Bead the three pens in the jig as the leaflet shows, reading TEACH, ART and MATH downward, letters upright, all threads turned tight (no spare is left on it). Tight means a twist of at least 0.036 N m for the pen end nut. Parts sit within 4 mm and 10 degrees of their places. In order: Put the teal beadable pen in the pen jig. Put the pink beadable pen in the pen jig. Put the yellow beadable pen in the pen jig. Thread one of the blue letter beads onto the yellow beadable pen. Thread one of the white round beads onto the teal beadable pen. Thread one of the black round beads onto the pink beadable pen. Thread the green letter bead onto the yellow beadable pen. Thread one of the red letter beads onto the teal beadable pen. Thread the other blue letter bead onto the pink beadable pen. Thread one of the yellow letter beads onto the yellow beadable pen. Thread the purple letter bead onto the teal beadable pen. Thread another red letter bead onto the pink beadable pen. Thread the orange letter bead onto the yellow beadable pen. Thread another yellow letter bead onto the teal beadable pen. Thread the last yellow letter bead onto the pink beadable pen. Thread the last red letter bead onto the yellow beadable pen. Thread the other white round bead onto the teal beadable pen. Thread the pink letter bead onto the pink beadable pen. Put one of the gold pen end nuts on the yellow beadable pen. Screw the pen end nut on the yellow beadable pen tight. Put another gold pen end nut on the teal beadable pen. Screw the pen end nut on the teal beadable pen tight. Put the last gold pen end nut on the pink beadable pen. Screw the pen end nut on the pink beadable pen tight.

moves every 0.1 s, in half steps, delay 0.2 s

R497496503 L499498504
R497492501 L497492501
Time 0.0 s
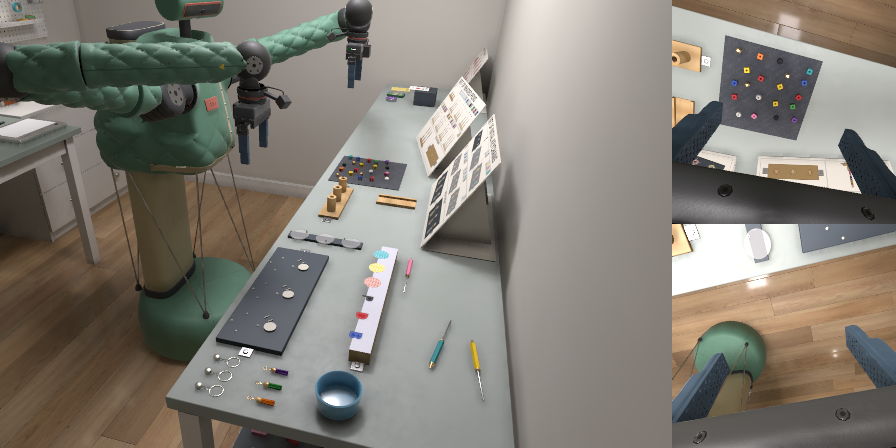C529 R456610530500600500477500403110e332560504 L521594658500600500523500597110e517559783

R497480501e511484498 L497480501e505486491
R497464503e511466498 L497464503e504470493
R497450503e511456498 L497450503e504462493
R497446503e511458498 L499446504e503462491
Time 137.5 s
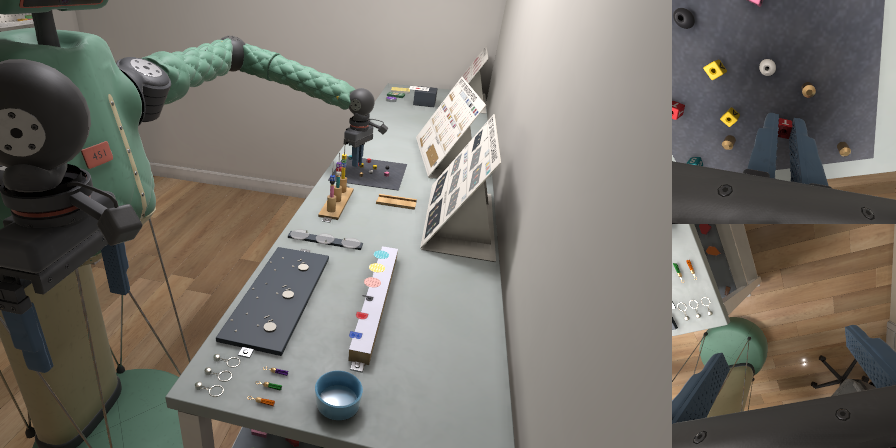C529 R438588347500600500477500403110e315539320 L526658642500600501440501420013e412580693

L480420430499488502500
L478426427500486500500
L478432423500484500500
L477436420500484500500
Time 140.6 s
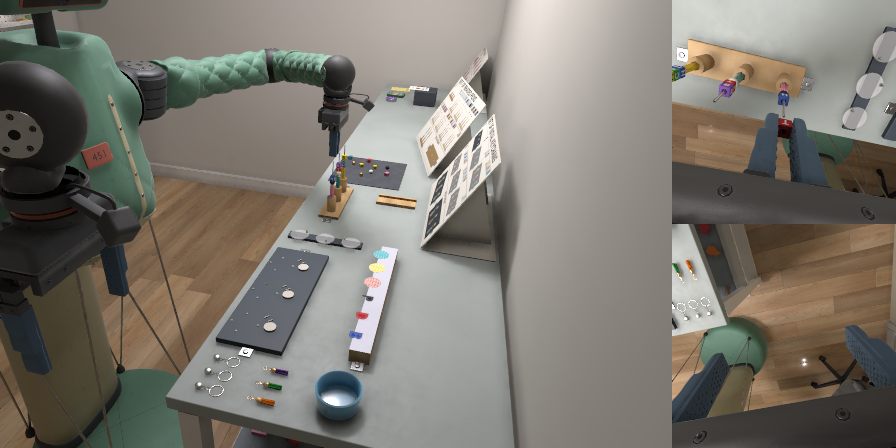C529 R438588346500600500477500403110e315539320 L505622566500600500475500403013e449586677

L499508504
L499510502
L499510502
L497508501
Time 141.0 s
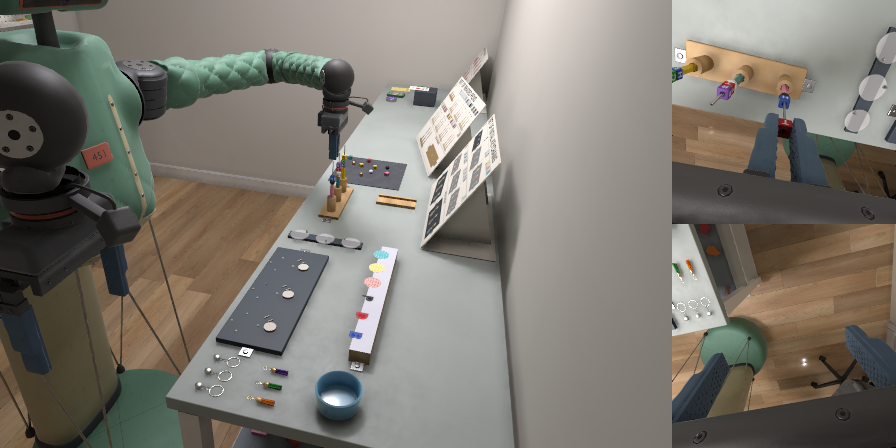C529 R438588346500600500477500403110e315539320 L504624566500600501475501403013e448586677

L497508501
L497508501
L497508501
L499508502
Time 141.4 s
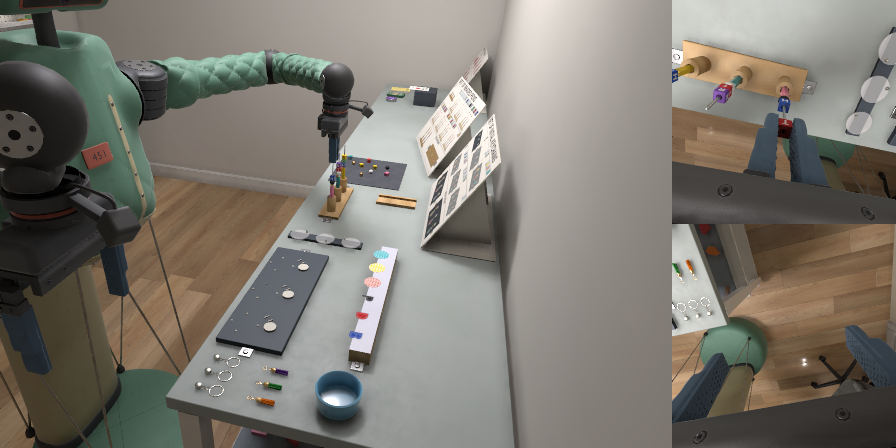C529 R438588346500600500477500403110e315539320 L504627566500600501475501403013e448587677

L499510502
L497510501
L497508501
L499508502
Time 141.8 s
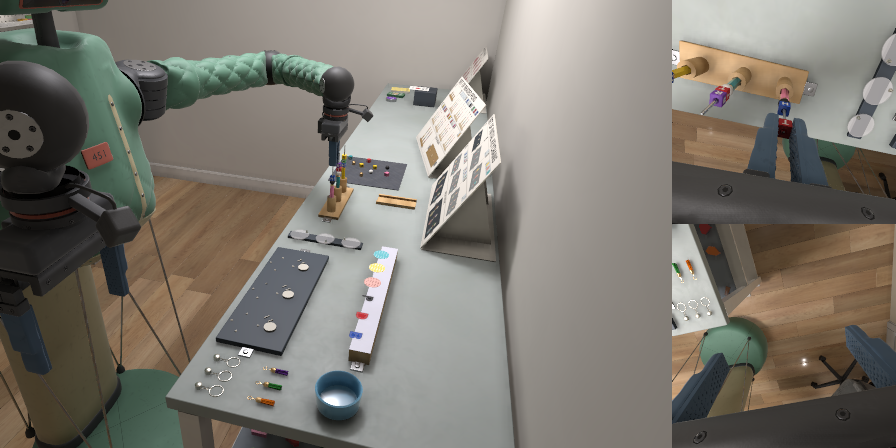C529 R438588346500600500477500403110e315539320 L505629566500600501475501403013e448588677

L499508502
L497508501
L497508501
L497508501
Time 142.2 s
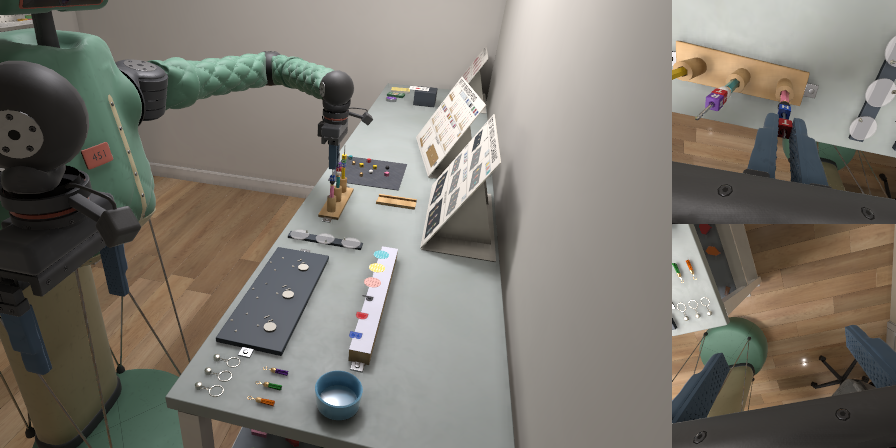C529 R438588346500600500477500403110e315539320 L505632566500600501475501403013e447588677

L499508502
L499508502
L497510501
L497510501
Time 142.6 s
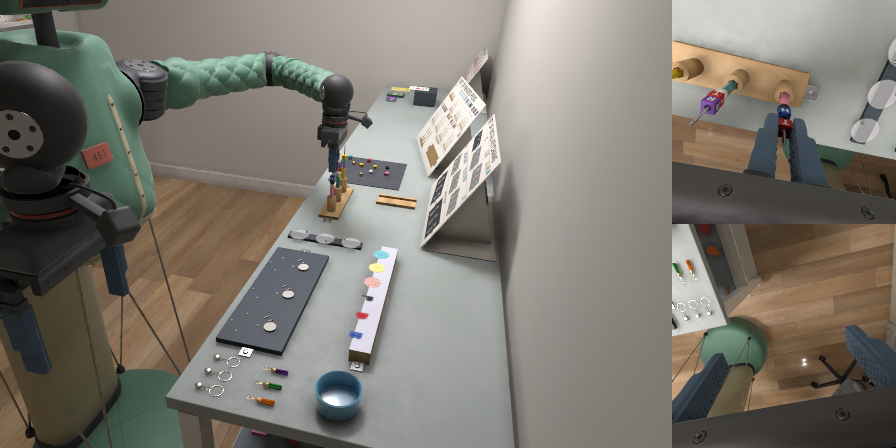C529 R438588346500600500477500403110e315539320 L505634566500600501475501403013e447589677

L499508502
L499508502
L497506501
hold
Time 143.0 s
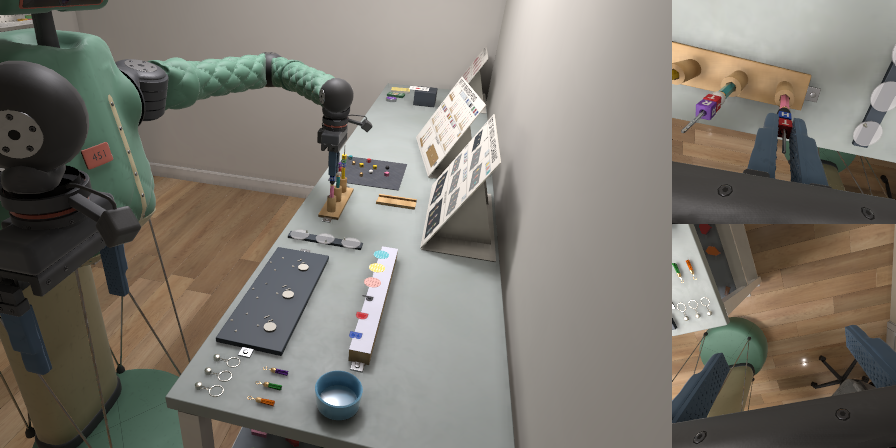C529 R438588346500600500477500403110e315539320 L505637566500600501475501403013e447590678

hold
hold
L499498502498500499510
L499498502498500499509
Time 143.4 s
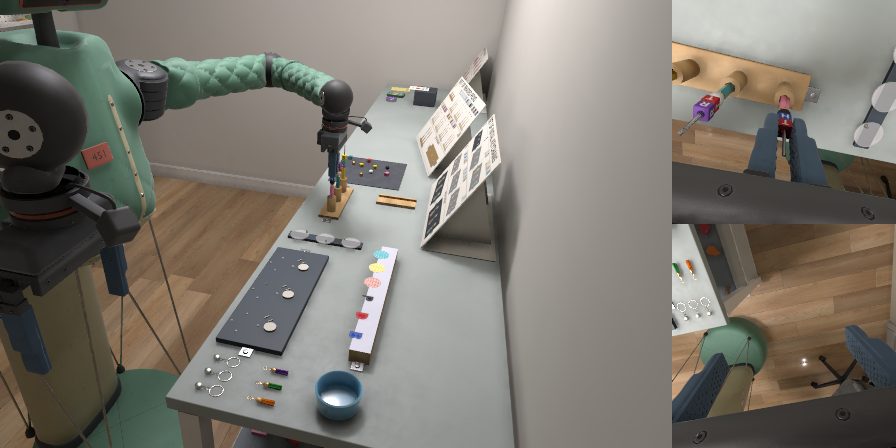C529 R438588346500600500477500403110e315539320 L504637566500600501475501403013e447590678

L497498501500500500500
L497498501
L497486501
L497464501
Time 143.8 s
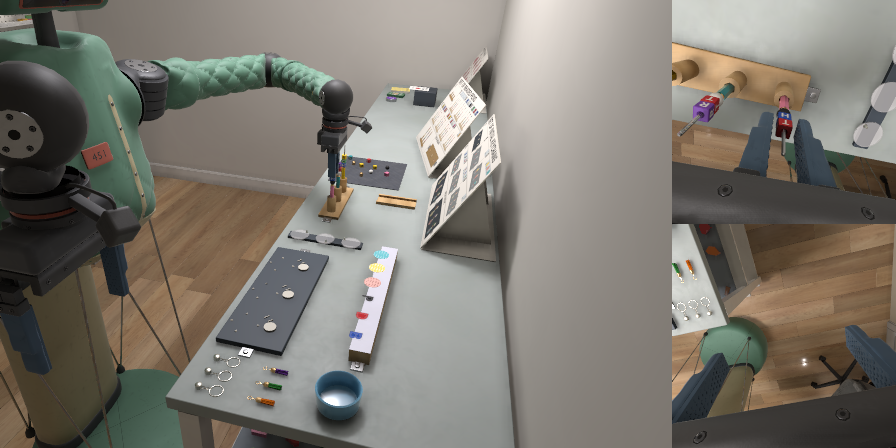C529 R438588346500600500477500403110e315539320 L505637566500600500475500403022e447590678

L499444504
L499430508
L502436526
L504456556
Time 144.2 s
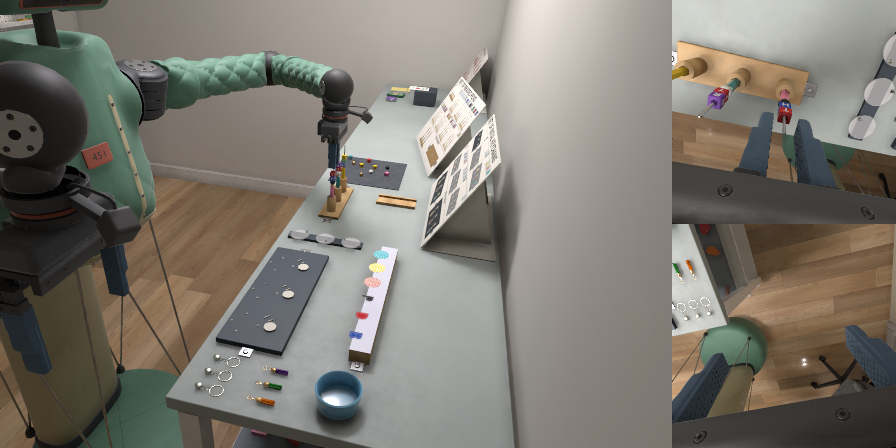C529 R438588346500600500477500403110e315539320 L505626566501600500475500403022e447587678

L507478585497502501500
L508496602
L509510609500502500500
L510518607501504498500
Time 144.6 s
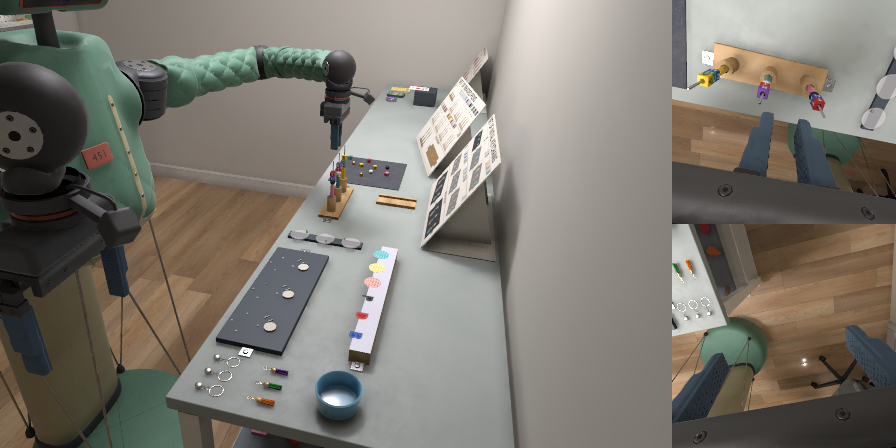C529 R438588346500600500477500403110e315539320 L506621582500600499475499403022e434584685

L511524605501504498500
L509528603502504501500
L509532603502504501500
L509538598500504500500
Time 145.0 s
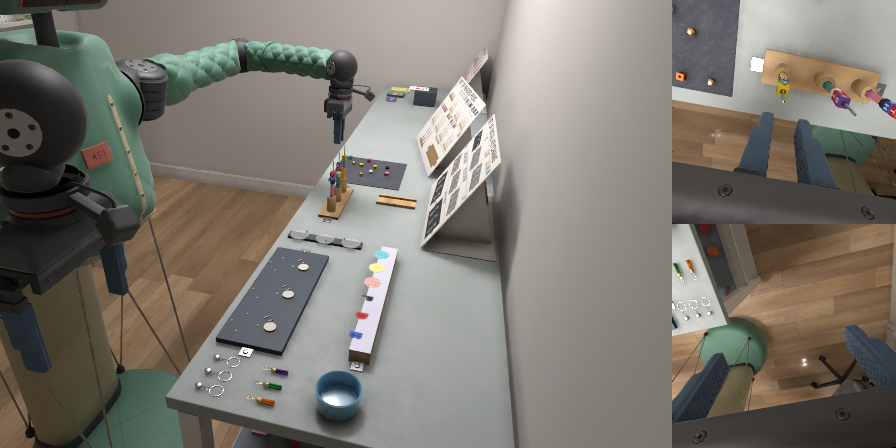C529 R438588346500600500477500403110e315539320 L508625603500600499472499404022e420581690

L509542596501504498500
L509548596501504498500e461494510
L506554587500504500500e470500507
L506562580
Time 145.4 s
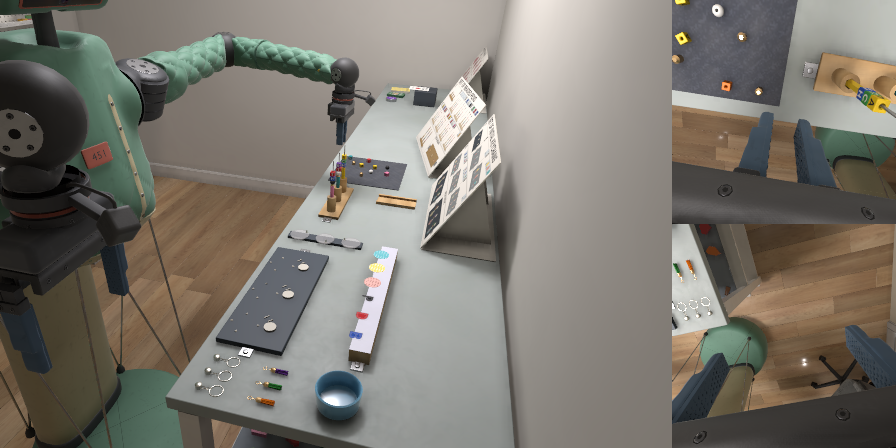C529 R438588346500600500477500403110e315539320 L511636627500600499469499405022e404577694

L505574572501502498500
L505580554
L503574535
L499558515502502501500
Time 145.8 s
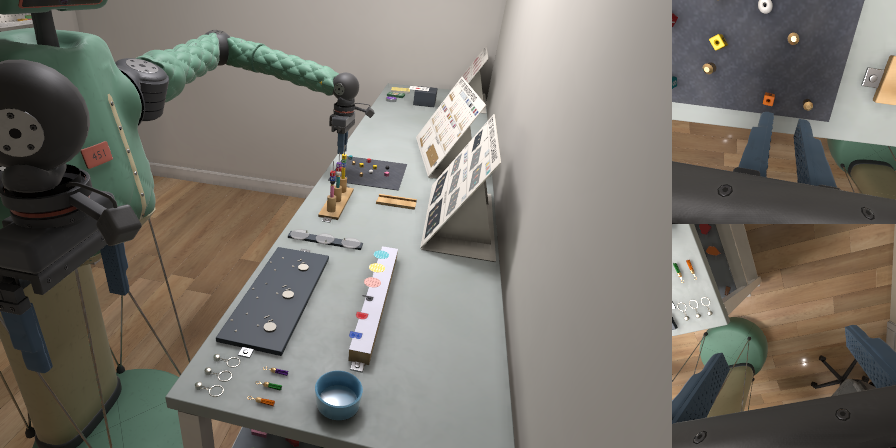C529 R438588346500600500477500403110e315539320 L513652643500600499467499406022e400576695

L499532504
L496510499
hold
hold
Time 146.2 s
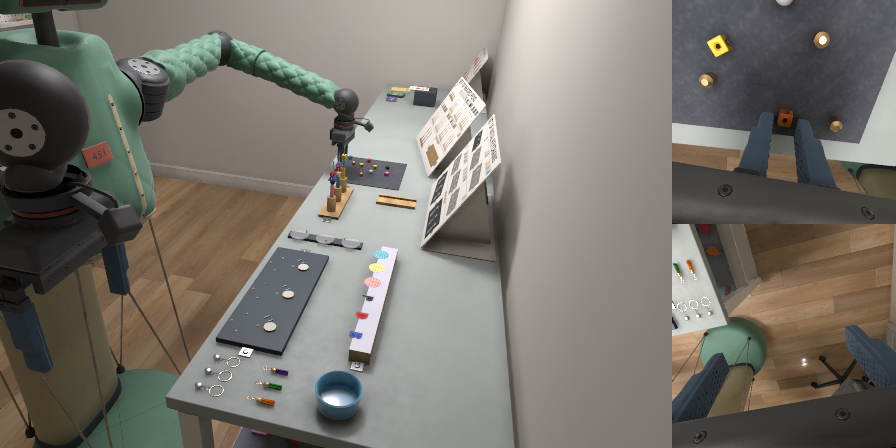C529 R439588346500600500477500403110e315539320 L513661645499600500466499406022e401577695

hold
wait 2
L499498497
L499496496
L499496497
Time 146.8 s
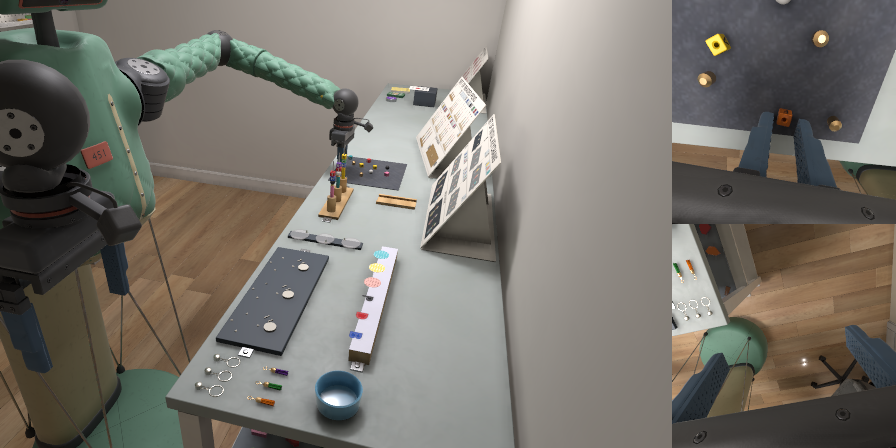C529 R438588346500600500477500403110e315539320 L513661645500600500466500406022e401577695

hold
hold
L498508499500502500500
L497518501501504498500
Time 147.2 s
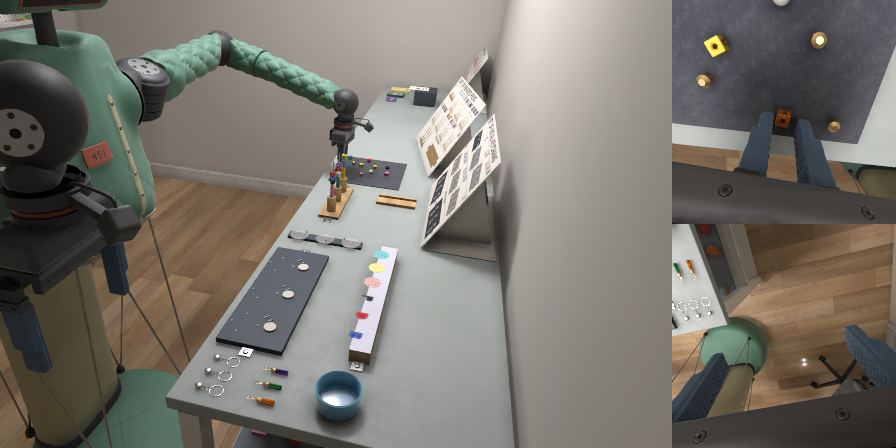C529 R438588346500600500477500403110e315539320 L513661644500600500466500406022e401577695

L497520501501504498500
L498516499
L498510499
hold
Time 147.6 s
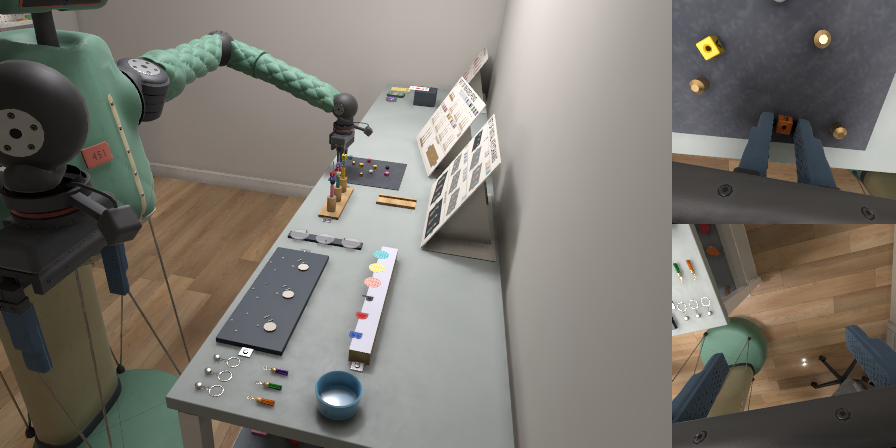C529 R438588346500600500477500403110e315539320 L513666644500600500464500407022e402577695

hold
L499496497500500500488
hold
L498496499
hold
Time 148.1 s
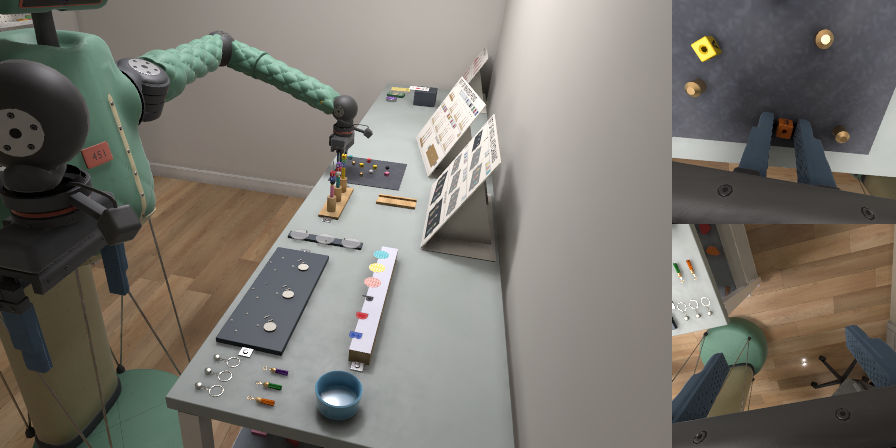C529 R438588346500600500477500403110e315539320 L513666644500600500464500407022e402577695

L498494499
L499478497
L498458493500500500497
L498438474500498500497
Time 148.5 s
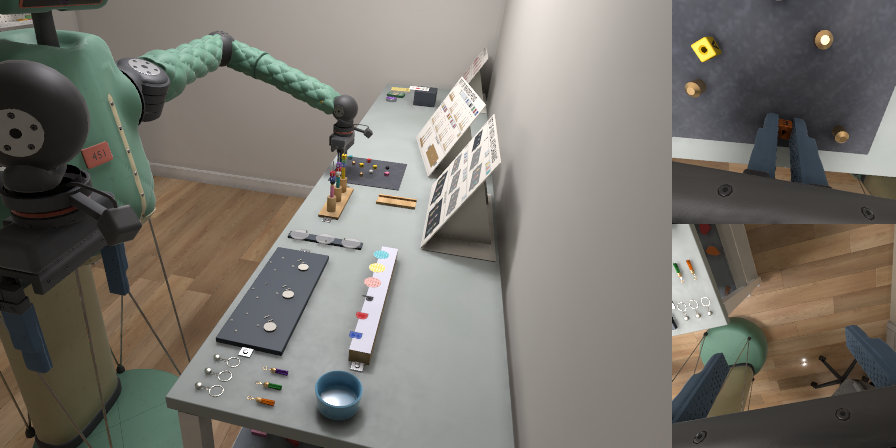C529 R438588346500600500477500403110e315539320 L513666644500600500464500407013e402577695

L497426454500498500497
L497420440500496500505
L498420432500494500500
L499422428500492500500
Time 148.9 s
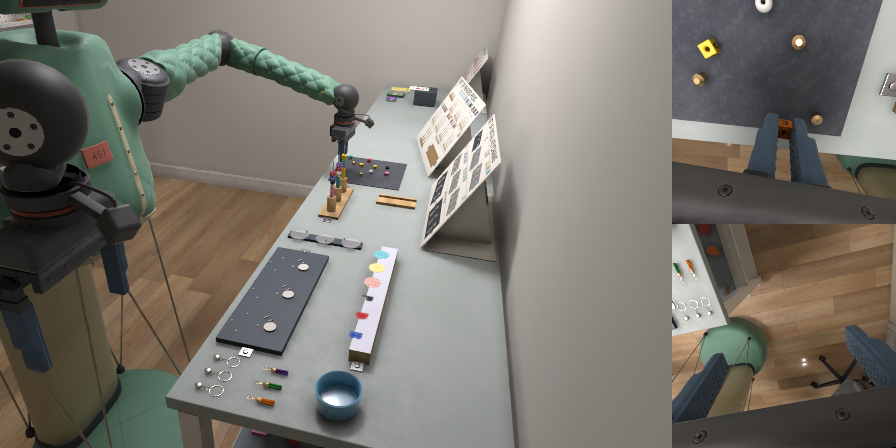C529 R438588346500600500477500403110e315539320 L513652637500600500465500406013e403577695

L497424427500492500500
L498424425500492500500
L498426425499492502500
L498430425499494502500
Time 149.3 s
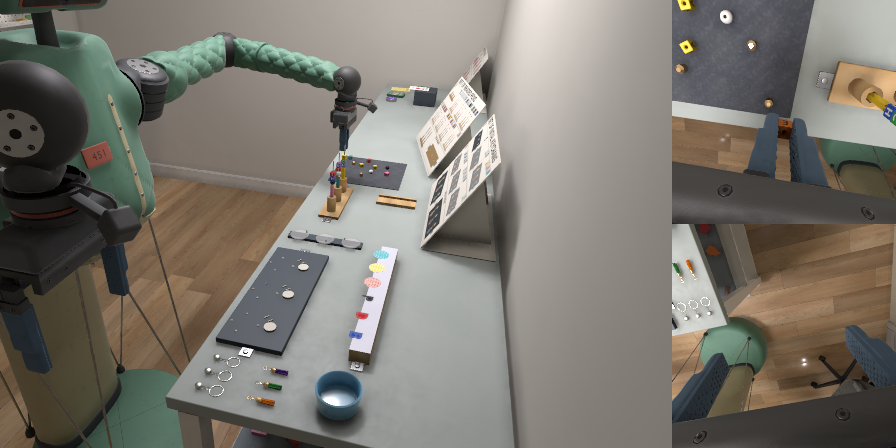C529 R438588346500600500477500403110e315539320 L513638624501600500470500405013e408578694

L499432423500494500500
L498446432
L497464446
L496492469
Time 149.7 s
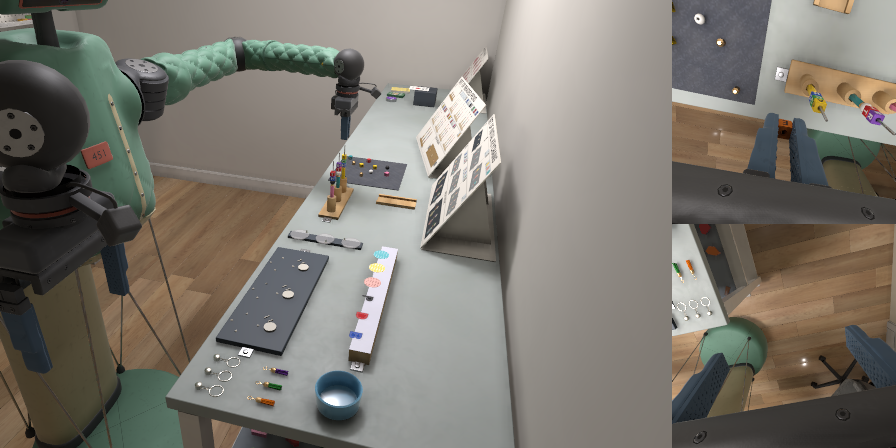C529 R438588346500600500477500403110e315539320 L513622606500600500475501403013e422581690

L496514486
L497514497
hold
L499498502
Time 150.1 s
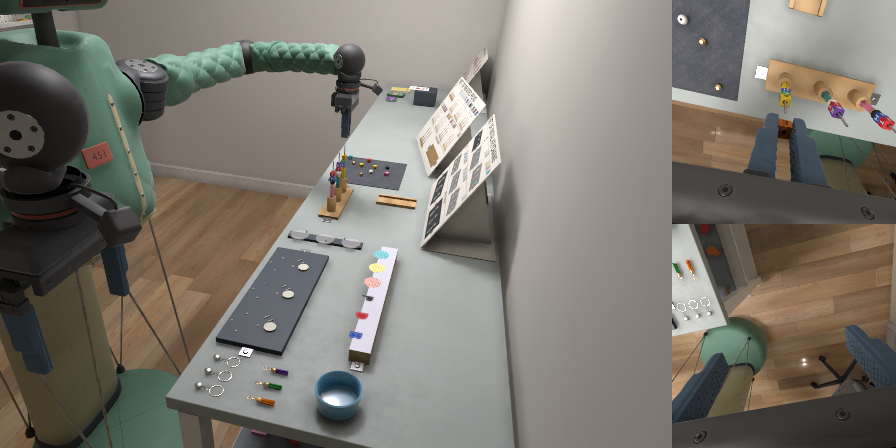C529 R438588346500600500477500403110e315539320 L513621599500600500475500403013e425582688

hold
hold
hold
L497498501
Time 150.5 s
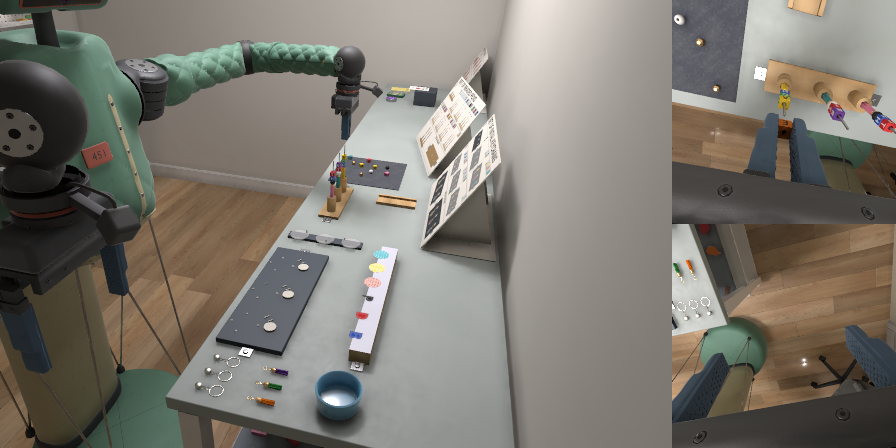C529 R438588346500600500477500403110e315539320 L513621600500600500475500403013e425582688

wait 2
L497498501
L497502501
L497508501
L498510499498498499500
L498508499
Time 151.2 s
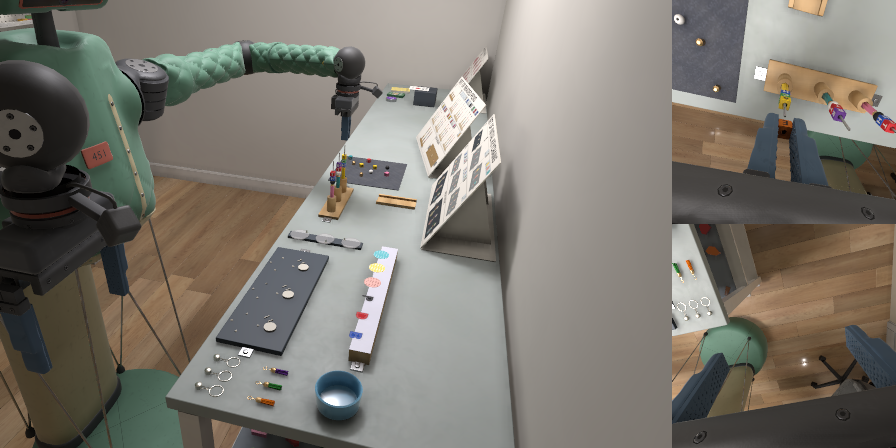C529 R438588346500600500477500403110e315539320 L513623600500600500475500403013e425582689

L497508501500500500500
L497508501
L500508500
L498508499
